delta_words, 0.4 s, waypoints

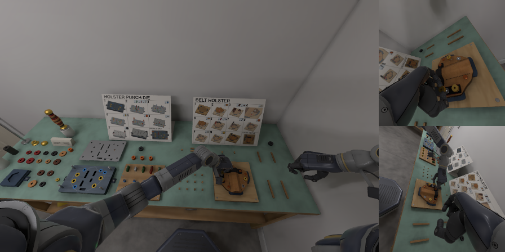R 427 539 224, 0 100 0, -87 0 49, 11, tips 18 29 106, 18 65 108, 7 44 74, -10 40 66, -22 39 60. L 169 717 313, 0 100 -1, -95 -1 -30, 5, tips 18 -32 107, 18 -59 108, 6 -45 63, -10 -42 56, -22 -42 51. Base. Head 3 48. Camera 770, 0 74 67, 100 0 0

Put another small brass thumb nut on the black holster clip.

R right 0 tipaway 0 open 1t500500500i500499500m500500500r500500500l500500500 L right 1 down 6 away 1 tipaway 0 close 5t500495497i501507497m500500500r500500500l500500500 B500500500 E501500
